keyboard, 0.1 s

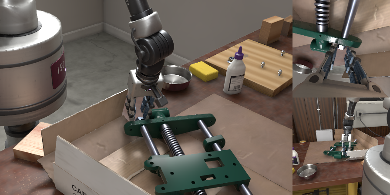R 4 629 907, -13 95 30, -95 -3 -31, 31. Camera 718, 2 54 84, 100 -4 0

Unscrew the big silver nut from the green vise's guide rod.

> d5 r9 w1 x1
